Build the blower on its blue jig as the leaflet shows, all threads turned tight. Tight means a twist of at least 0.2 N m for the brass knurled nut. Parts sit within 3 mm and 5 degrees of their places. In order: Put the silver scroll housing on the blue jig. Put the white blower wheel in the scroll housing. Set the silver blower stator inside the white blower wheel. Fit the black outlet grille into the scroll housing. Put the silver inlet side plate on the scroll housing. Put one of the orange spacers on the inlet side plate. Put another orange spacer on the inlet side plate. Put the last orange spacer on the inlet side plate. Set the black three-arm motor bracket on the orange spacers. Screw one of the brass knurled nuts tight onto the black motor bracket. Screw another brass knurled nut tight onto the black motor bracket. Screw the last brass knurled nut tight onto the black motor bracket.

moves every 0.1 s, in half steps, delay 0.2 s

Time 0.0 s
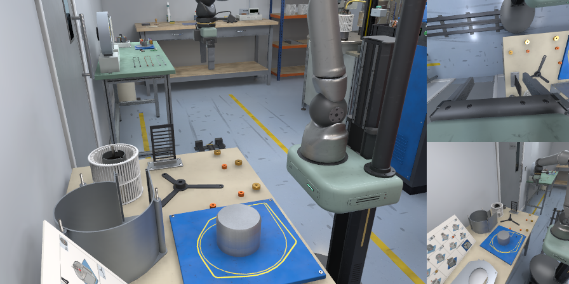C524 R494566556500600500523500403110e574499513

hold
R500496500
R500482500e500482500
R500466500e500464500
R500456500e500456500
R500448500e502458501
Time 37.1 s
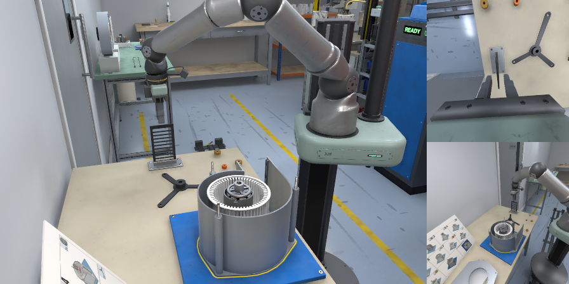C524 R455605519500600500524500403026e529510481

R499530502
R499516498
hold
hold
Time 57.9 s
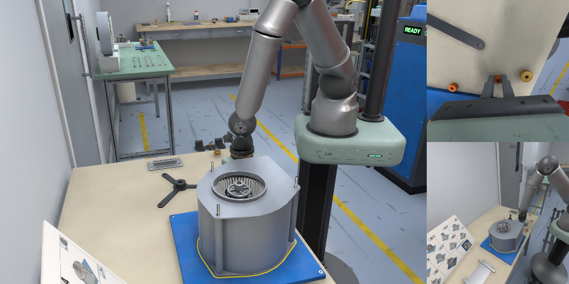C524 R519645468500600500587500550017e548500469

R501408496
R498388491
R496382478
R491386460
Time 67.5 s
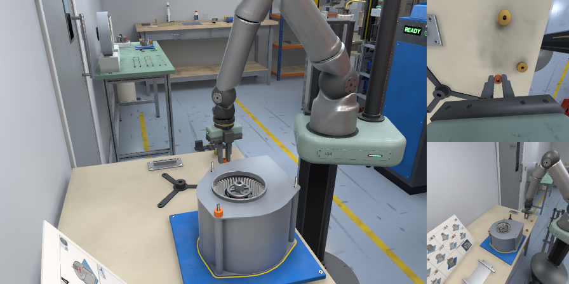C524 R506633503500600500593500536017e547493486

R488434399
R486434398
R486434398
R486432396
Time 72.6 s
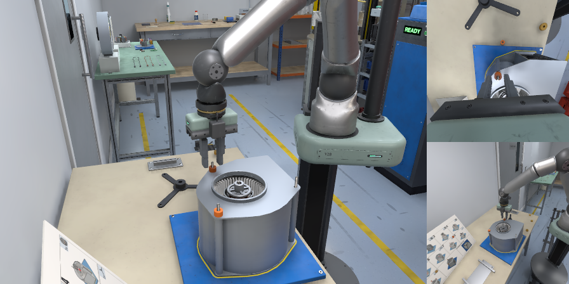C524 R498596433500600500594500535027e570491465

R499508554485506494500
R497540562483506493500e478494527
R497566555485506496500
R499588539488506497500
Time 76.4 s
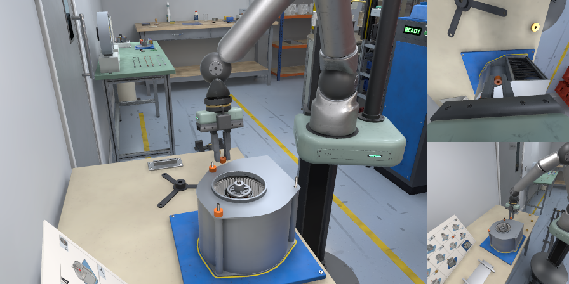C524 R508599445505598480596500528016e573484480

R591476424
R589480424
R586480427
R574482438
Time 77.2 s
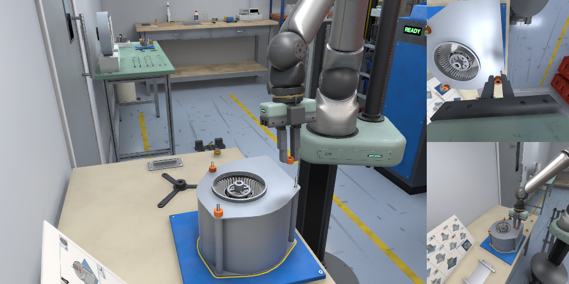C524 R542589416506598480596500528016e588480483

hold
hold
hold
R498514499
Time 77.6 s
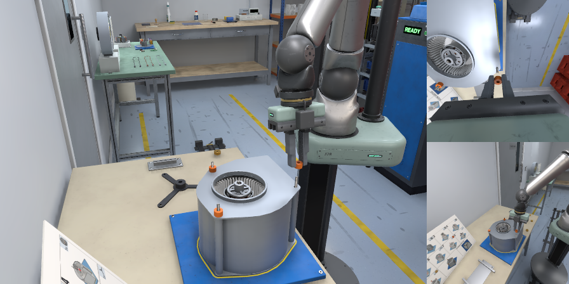C524 R544590415506598480596500528016e588480482

R498528499
R498528499
R499522502
R499522502
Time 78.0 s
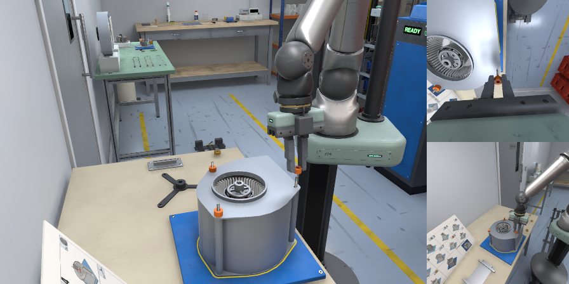C524 R544594414506598480596500528016e587481480

R500524500
R500528500
R500526500e500508479
R500516500
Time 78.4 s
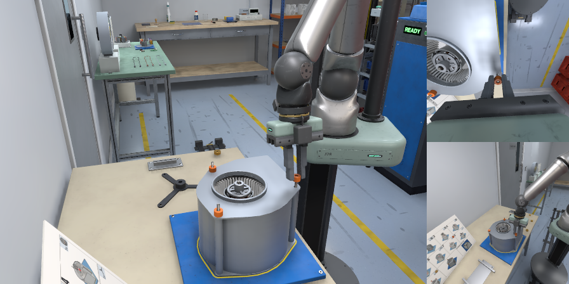C524 R544600415506598480596500528016e586482476

hold
hold
hold
R500500500500500500510
hold
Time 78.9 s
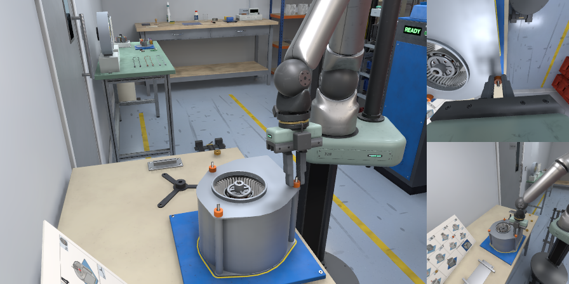C524 R544602415506598480596500528016e586483474

hold
hold
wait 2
R500472500
R498448501
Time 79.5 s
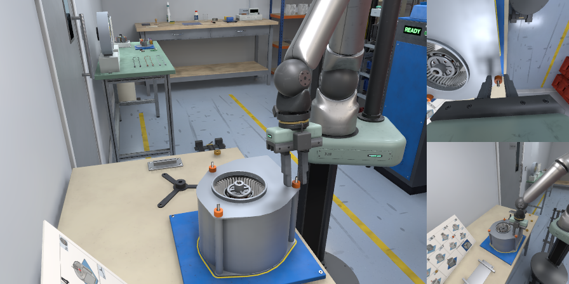C524 R544602415506598480596500528026e586483474

R491450510
R480464519502500501528
R457484540504502501500
R434504562506502502500
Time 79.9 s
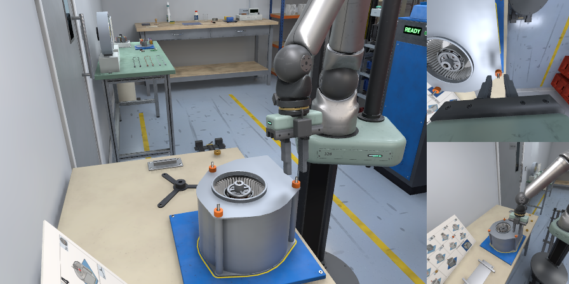C524 R542593416506598480596500528027e588480481

R417514578508500500500
R412516583508502502500
R409518586508502502500
R411520585508500502500
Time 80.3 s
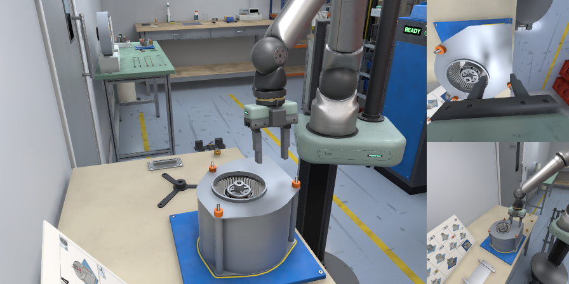C524 R527593430505599485596500527054e582481482

R412528583508502502500e455520477
R414536581508502502500e448526472
R418550576508502502500e436532471
R420560575506502502500e429538473
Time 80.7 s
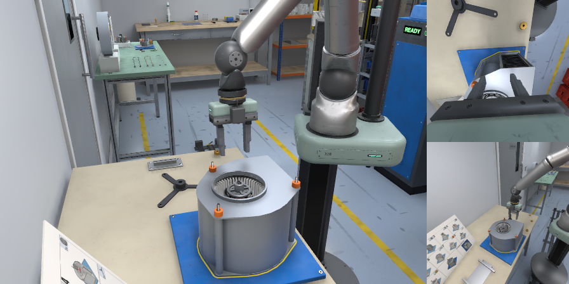C524 R507599449503599490597499526054e571485477

R423570572505500504500
R428576569507500504500
R431578565506502502500
R432576564506502502500
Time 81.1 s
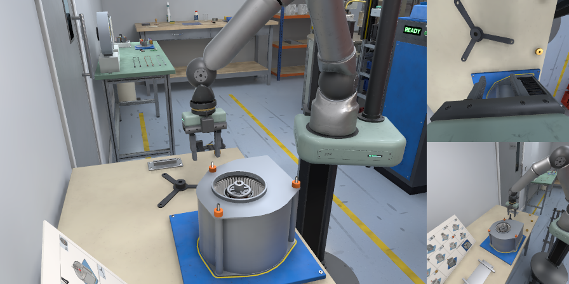C524 R489613466502600495597500525054e553495472

R437570559505500504500
R449560548503500503500
R469548528
R488536511
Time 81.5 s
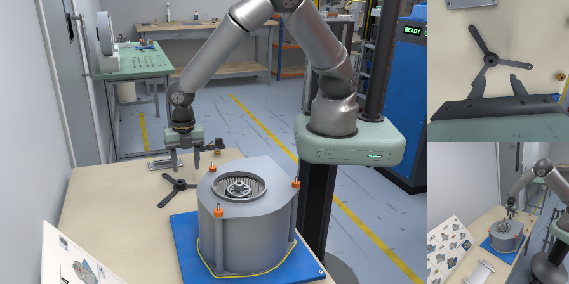C524 R475629479501600499597499525054e536508472

R498520501
R499506502
R500498500502500501500
hold
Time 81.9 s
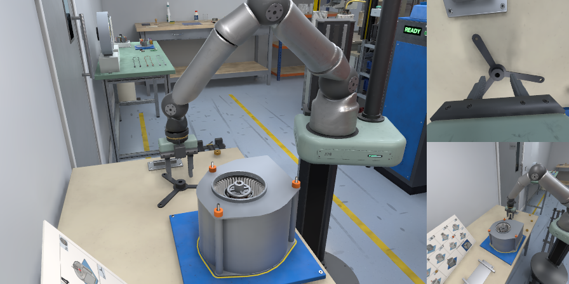C524 R472636482500600499597500524054e533511473

R500500500
hold
hold
R500518500
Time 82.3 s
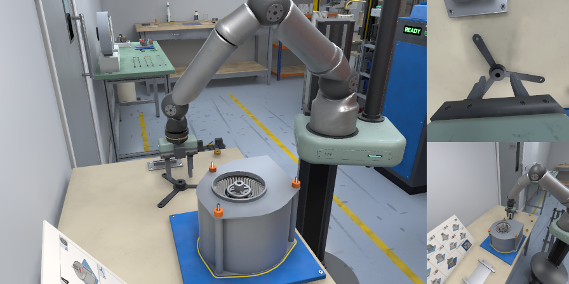C524 R472636482500600500597500524054e533511472

R500534500
R500536500e485522494
R501526498e490518493
R501514498e495508496
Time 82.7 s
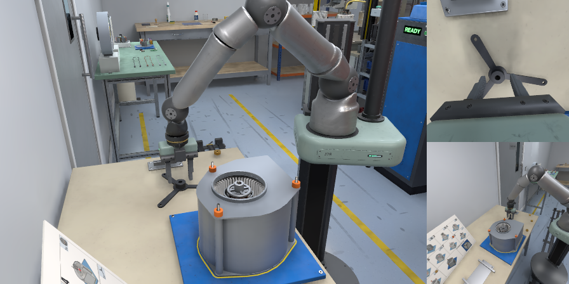C524 R472641482501600500597499524054e530515472

hold
hold
R500500500500500500460
R498500499500500500460
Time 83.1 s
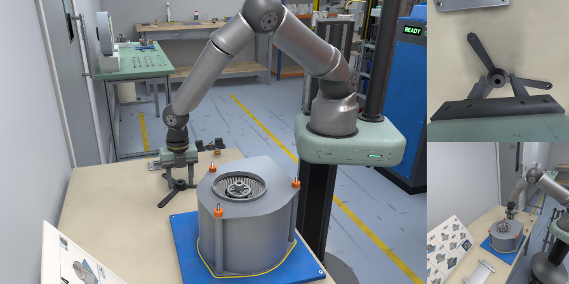C524 R472644482500600500597500524054e529516471

R500500500500500500460
R500500500500500500490
R500500500500500500490
R500500500500500500490
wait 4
R501474496
R505446491
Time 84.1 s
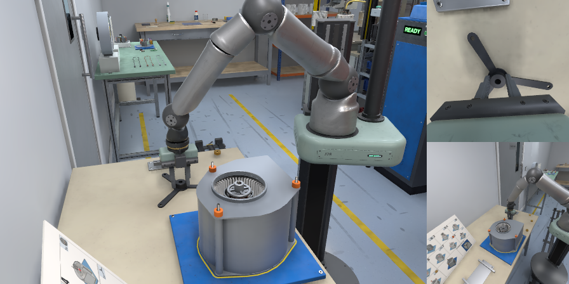C524 R472644482500600500597500524034e529516471

R518424474
R527410458
R532402447e573446484
R533404445e575450486
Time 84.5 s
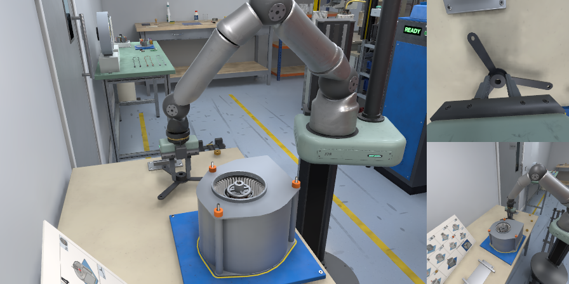C524 R474631478500600500597500524034e540506470

R533406443e572454496
R536406442e570458503
R539412436e565462504
R541422429e562468503
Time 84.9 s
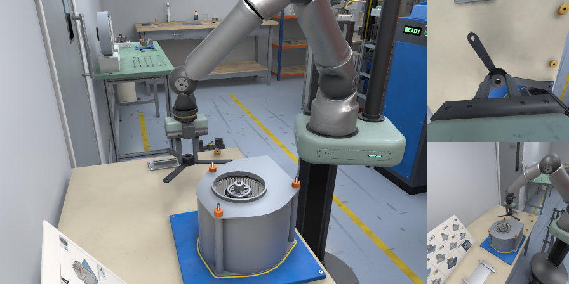C524 R482609465500600500597500524034e556495469

R546438420e555478497
R553456411
R557476404
R557490402
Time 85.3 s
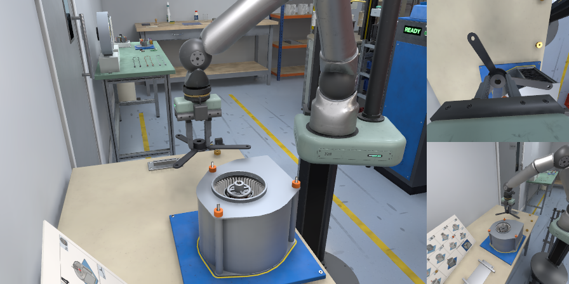C524 R492593448500600500597500524034e569490469

R557498402
R556498406
R548498420
R536500440
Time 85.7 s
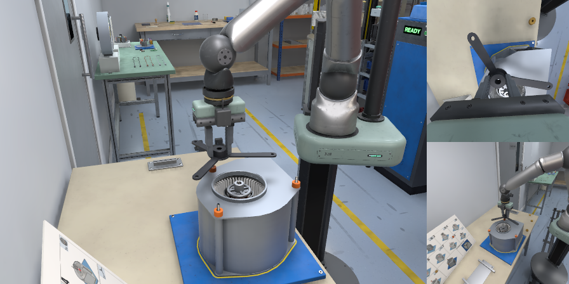C524 R505591427500600501597500524034e577490464

R521508462
R512512481e508508486
R504508493
R502502499
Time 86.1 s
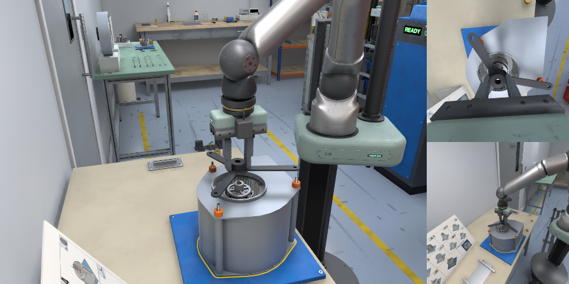C524 R512592415500600501597500524034e579492460

R500500500
hold
hold
R499504502
R500508500
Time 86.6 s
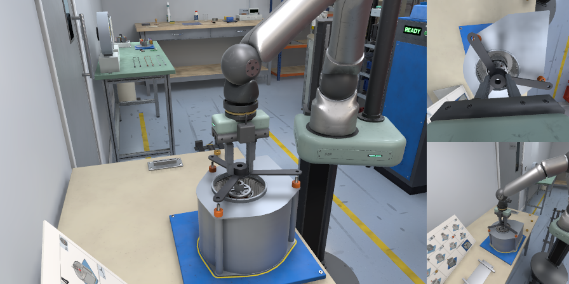C524 R513593414500600500597500524034e579493459

R500510500
R500510500
R500510500
R500510500
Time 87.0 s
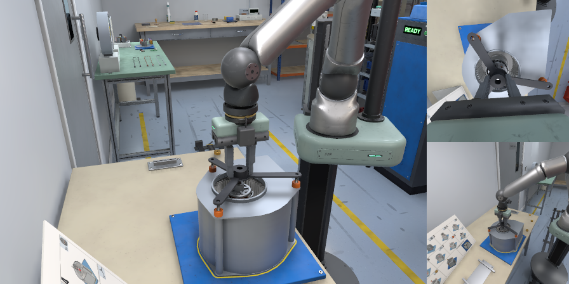C524 R513595414500600500597500524034e579493458

R500510500
R500510500
R500510500
R500508500
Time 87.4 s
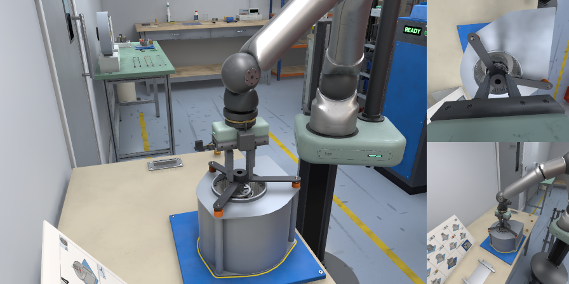C524 R513598414500600500597500524034e578494457

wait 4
R500502500
hold
hold
R500504500499500502514
hold
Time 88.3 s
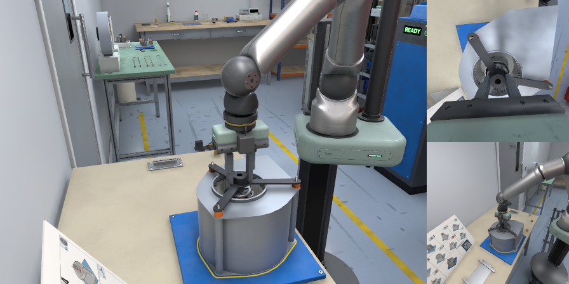C524 R513599414500600500597500524034e578495457

hold
R502502501
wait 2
R500478500
R501456502
R503454511500496500500
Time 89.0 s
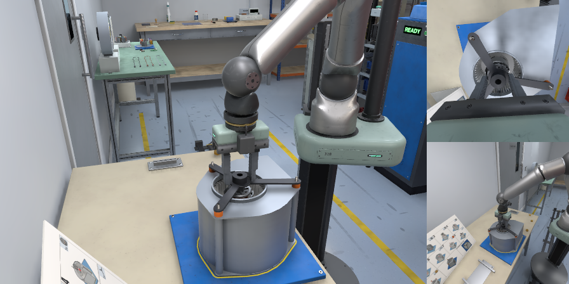C524 R513599414500600500597500524048e579494458

R507466525500492500495
R516484553500486500500
R524498582500478500500
R528510598500474500500
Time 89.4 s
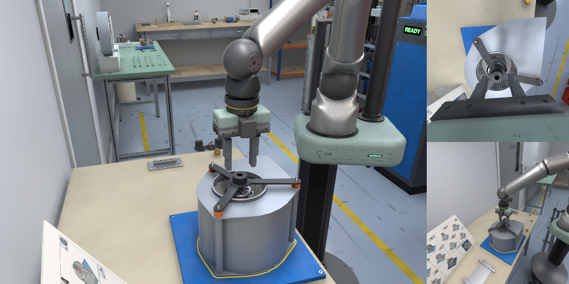C524 R514590419499600500596501529043e581488466

R532520605500472500500e514468567
R534526608500470500500
R532532605502470499500
R529544600502472499500
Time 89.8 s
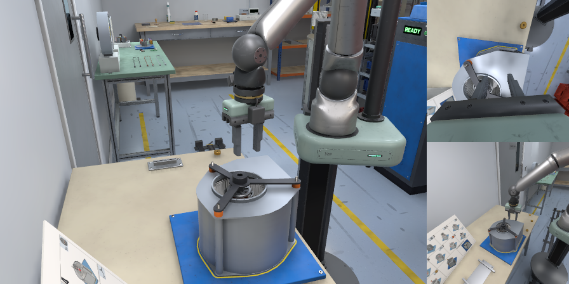C524 R521593441499600499588501548043e584480482

R528560591500474500500
R523576578500478500500
R517590563502482501500
R514598552502486501500
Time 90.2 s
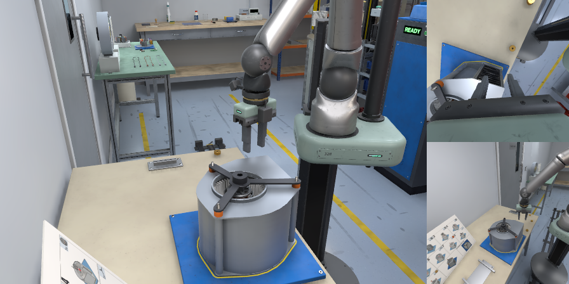C524 R527604462500600499576501565043e581479488

R514600546500488500500
R510590536500490500500
R509574527500492500500
R506554516500494500500
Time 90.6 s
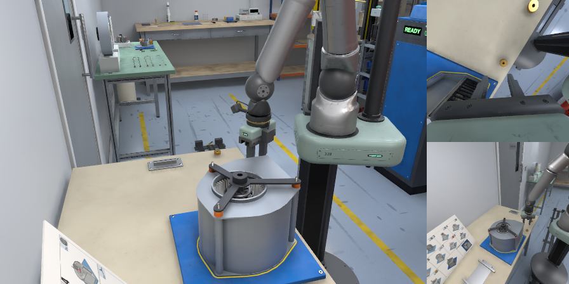C524 R530626474500600500568500573043e565486479

R502536507
R500518500
hold
hold
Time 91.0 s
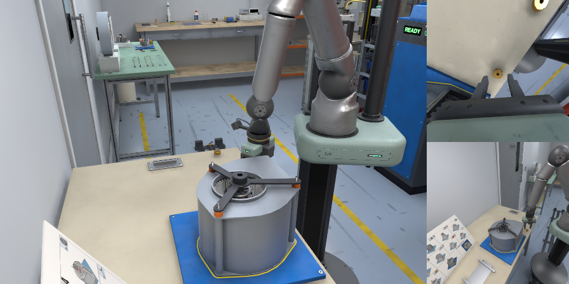C524 R531637477500600500566500575043e554491480

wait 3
R498498501
hold
R500500500
hold
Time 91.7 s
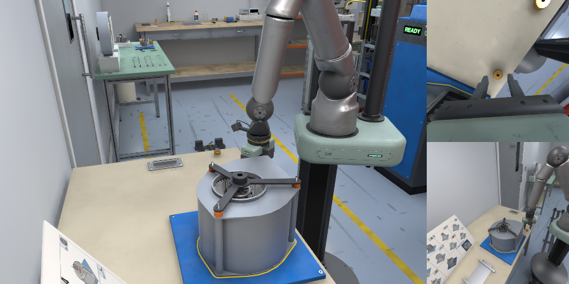C524 R531637477500600500566500575043e554491480

hold
R500516500
R500532500
R500532500
R500522500
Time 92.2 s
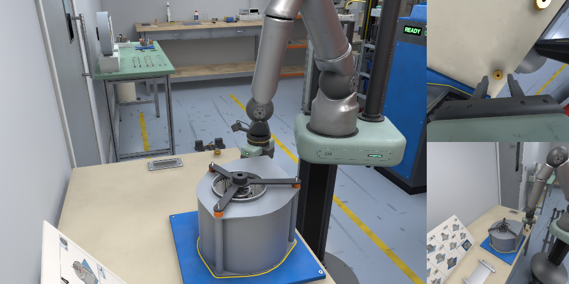C524 R531640477500600500566500575043e549494480

R500512500
R500504500
hold
R500500500500500500460
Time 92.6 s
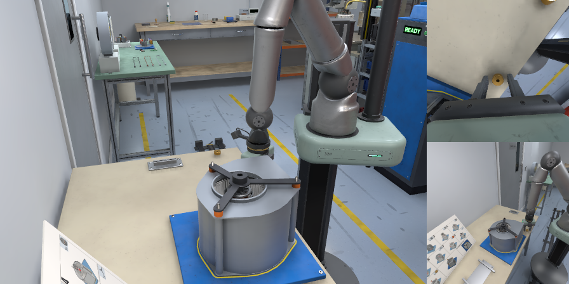C524 R531644477500600500566500575043e545496480

R500500500500500500460
R500500500500500500462
hold
hold
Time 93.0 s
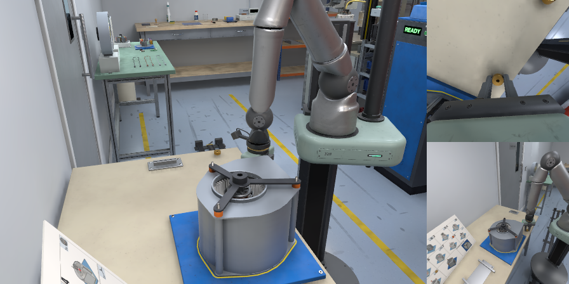C524 R531644477500600500566500575024e545496480

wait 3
R499472498
R498440493500498500500
R495414482500492500500
R490398470501486498500
R486388463501482498500
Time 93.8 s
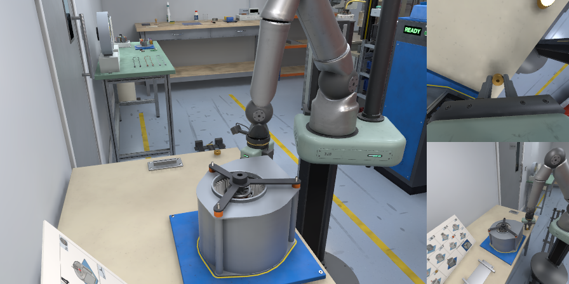C524 R531635476500600500565500576024e560488479

R485388458500482500500
R481392451500478500500
R478402440502472501500
R471424421502464501500
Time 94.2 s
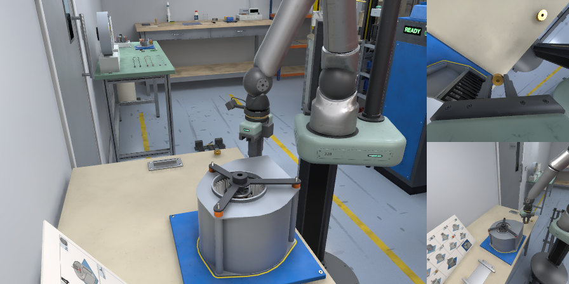C524 R527607465500600499551500586024e579479489

R464446402500458500500
R461464391500452500500
R459474388500450500500
R460480386498450499500
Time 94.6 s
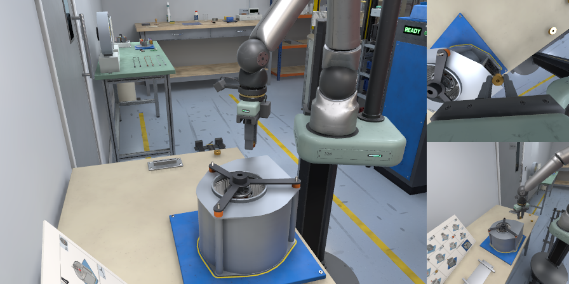C524 R521595448500600501527499596024e579480485

R460480386498450499500
R459480388498452501500
R459482388498452501500
R461486389500450500500
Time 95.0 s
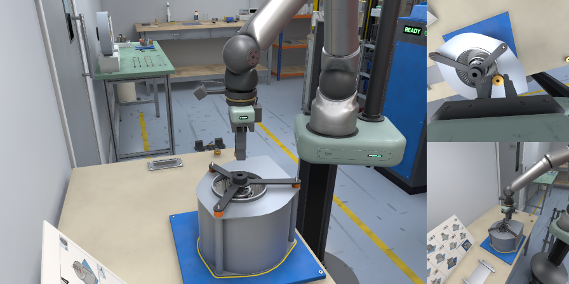C524 R512590423501600501488499599024e571488471

R462488393500452500500
R468488410498460501500
R474490430498470501500
R482500455500480500500
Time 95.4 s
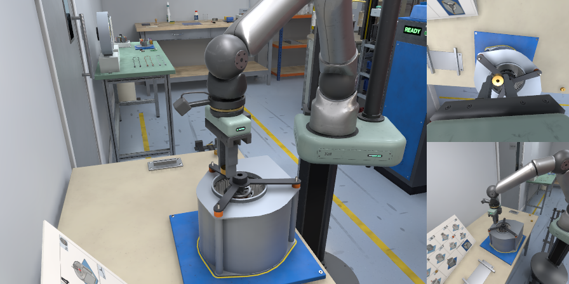C524 R504587398500600501453499588024e562499459

R491512474500490500500
R496508491
hold
hold
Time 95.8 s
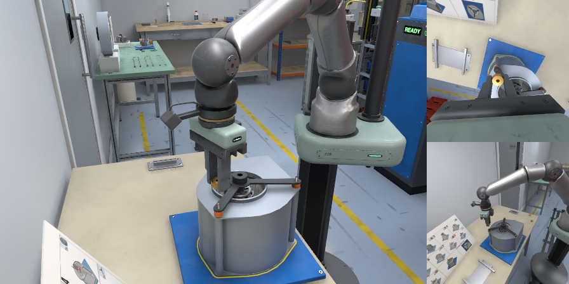C524 R500587390500600501441500581024e558505454

R500500500
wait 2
R500518500
R500534500
R500536500500498500500e487508501
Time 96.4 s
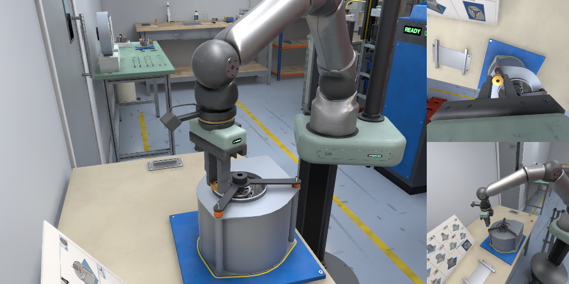C524 R500589390500600500442500581024e558505454

R502530501
R499526502
R501520498
R500510500e493502504
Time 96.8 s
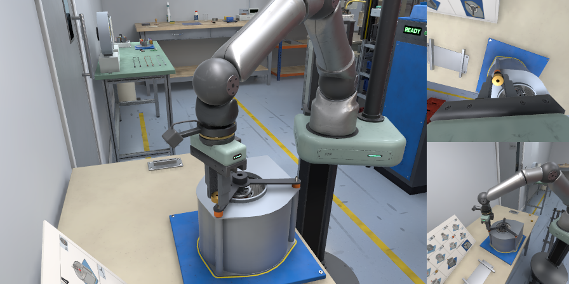C524 R500596390500600500441500581025e556507454

hold
hold
R499500502500550500500
R499500502500600500500
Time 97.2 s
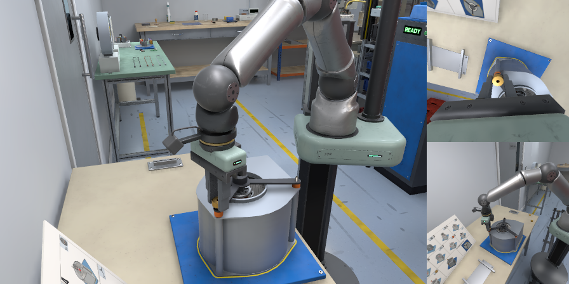C524 R500597389500600500441500581023e555507454

R500500500500614500500
R500500500500614500500
R500500500499614502500e527506479
R500500500499616502500
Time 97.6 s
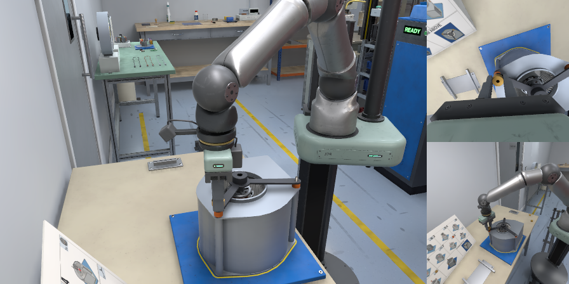C524 R500597390500600500519500598023e559508451

R500500500500614500500
R498500499500614500500
R498500499499616502500e524512476
R498500499499616502500
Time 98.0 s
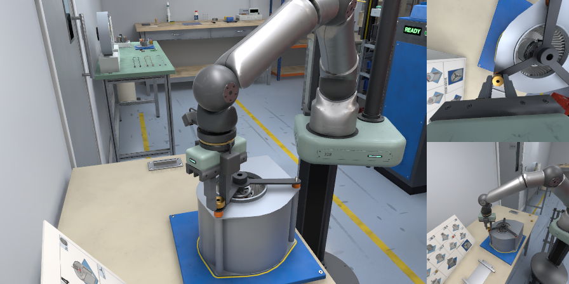C524 R500597390500600500588500548023e564509447

R498500499500616500500
R498500499500614500500
R498500499499614502500e521516477
R498500499499614502500
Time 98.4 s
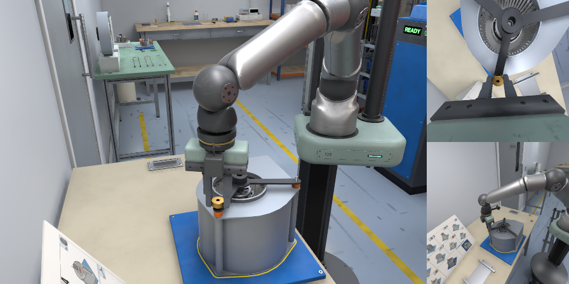C524 R500597390500600500592500462023e569512442

R498500499500616500500
R498500499500616500500
R498500499499616502500e521520477
R498500499499614502500
